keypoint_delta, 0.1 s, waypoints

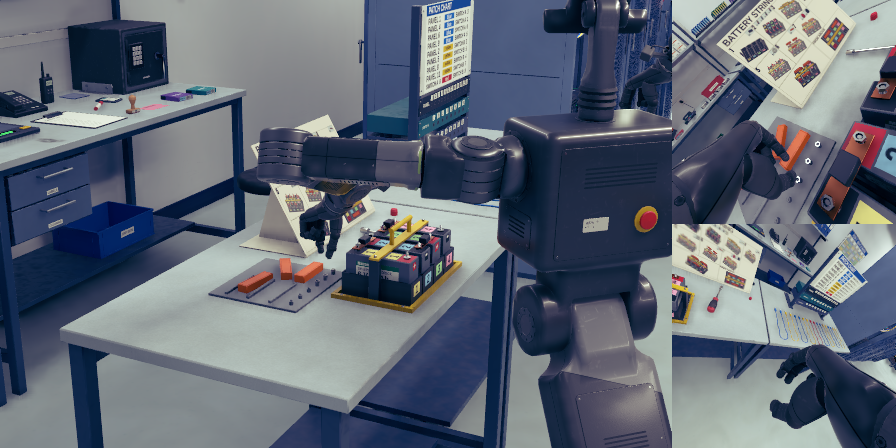R 689 439 2089, 0 100 1, -47 -1 88, 32, tips 15 24 124, 24 71 126, 6 70 125, -10 40 66, -22 39 60. L -23 705 1951, -4 100 5, 57 7 -82, 7, tips 15 -31 124, 16 -62 126, 6 -44 75, -10 -40 66, -22 -39 59. Base. Camera 792, 0 31 95, 100 0 0

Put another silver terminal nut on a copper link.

R500500500501499495497499503t500500501i500500500m500500500r499500500l500500499 L482529487498500503503500496t500500500i500500500m500500500r500500499l501500499 B500500500
